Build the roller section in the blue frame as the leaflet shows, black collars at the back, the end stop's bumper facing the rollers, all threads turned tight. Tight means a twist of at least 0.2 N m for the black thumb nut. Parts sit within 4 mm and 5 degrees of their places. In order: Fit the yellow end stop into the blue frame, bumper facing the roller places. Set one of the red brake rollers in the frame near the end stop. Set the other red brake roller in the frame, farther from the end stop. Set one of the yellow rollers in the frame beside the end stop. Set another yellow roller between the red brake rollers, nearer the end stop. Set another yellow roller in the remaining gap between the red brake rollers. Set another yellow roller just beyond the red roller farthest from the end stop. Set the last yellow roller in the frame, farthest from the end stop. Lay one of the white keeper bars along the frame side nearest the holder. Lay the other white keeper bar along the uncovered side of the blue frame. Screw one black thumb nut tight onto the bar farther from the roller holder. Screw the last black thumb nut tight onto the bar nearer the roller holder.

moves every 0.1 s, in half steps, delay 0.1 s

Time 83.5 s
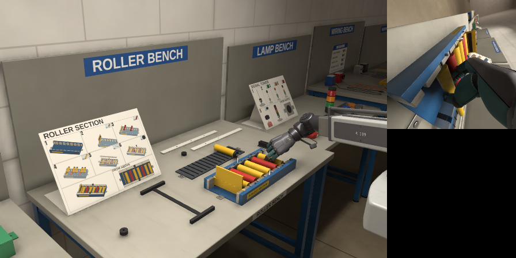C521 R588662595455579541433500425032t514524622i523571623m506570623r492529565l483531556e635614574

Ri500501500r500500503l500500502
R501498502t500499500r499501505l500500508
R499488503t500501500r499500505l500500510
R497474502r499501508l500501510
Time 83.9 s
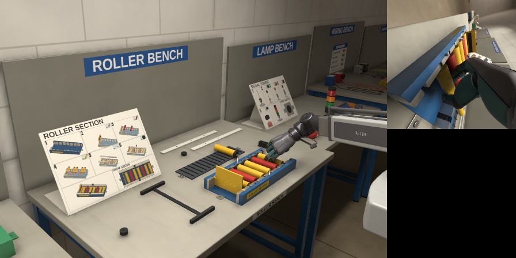C521 R588661595455579541433500425038t515520622i523573623m506573623r492529568l483531561e635614574

R487456509499500498500i501500500r499501507l500501506
R473448521498500497500r499502506l500501505
R447462540495500496500
R423484557494502494500l500501502
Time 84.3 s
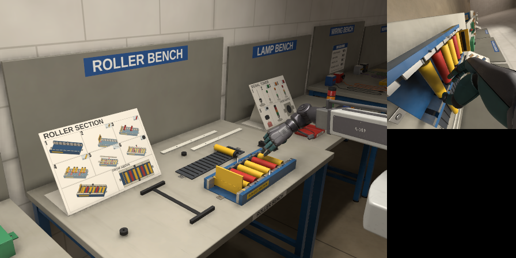C521 R584652598456581540433501425037t515521622i524573623m506573623r491531577l482532569e632607576

R406494568493502493500l500501502
R400498574492500491500t500501500
R400502574493500493500
R401504571494500494500
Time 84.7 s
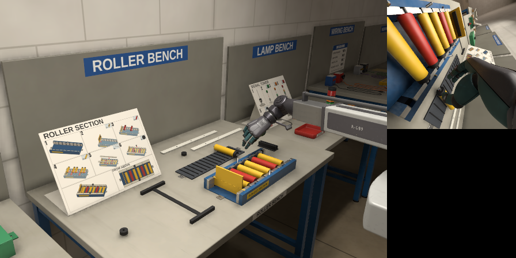C521 R563651613462586535433500426036t515522622i524573623m506573623r491532578l482532570e613604593

R408510564494500494500
R424514556496500493500
R447516540
R471514522499500498500
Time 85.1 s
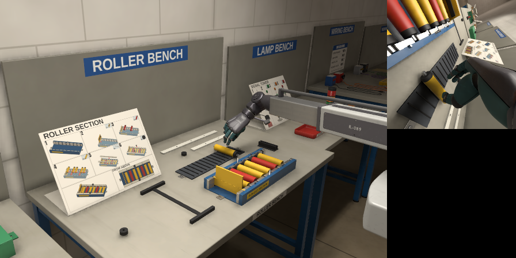C521 R545653626466589531433501426036t515522622i524573623m506573623r491532578l482532570e592604610

R488510508
hold
hold
hold
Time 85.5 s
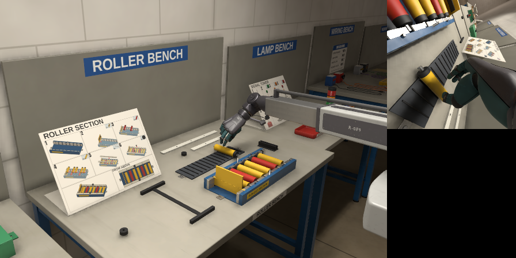C521 R542654627467589530433501426036t515522622i524573623m506573623r491532578l482532570e588606614

R501506502
R501514502499502503500
R500526500
R500534500
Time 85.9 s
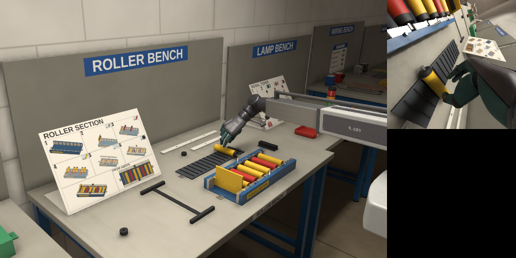C521 R543657628466589531433500426036t515522622i524573623m506573623r491532578l482532570e589607613

R498534501
R500530500
R500524500
R500516500
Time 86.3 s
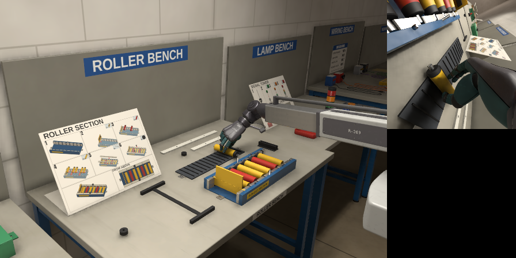C521 R542664627466589531433500426036t515522622i524573623m506573623r491532578l482532570e589614613

R500508500
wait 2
Rt500502500i500498500m500497500
Rt500505500i500495500m500494500
Ri500495500
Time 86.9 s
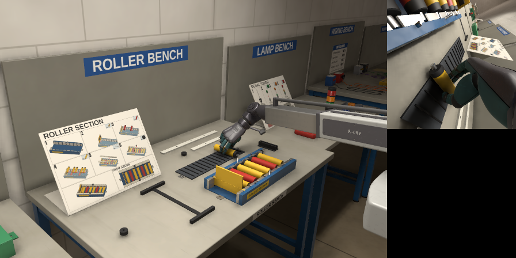C521 R542665627466589531433500426035t515522622i524572623m506573623r491532578l482532570e589616613

Rt499500500i500495500m500494500
Rt500508498i499497499m500496498l501500500
Rt502523492i498490498m500490496r500499496l501499497
Rt504537483i498483495m499484492l502499496
